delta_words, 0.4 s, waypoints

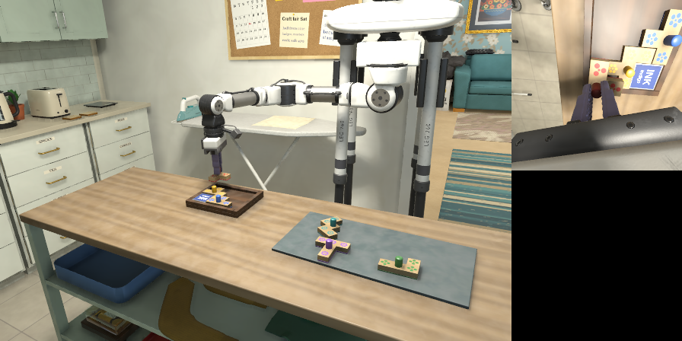R -149 431 1197, 1 100 0, -20 0 -98, 15. Base. Camera 518, -2 34 94, 100 5 0

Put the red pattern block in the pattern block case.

R left 7 down 2 away 6 ccw 2 close 15 B500500500
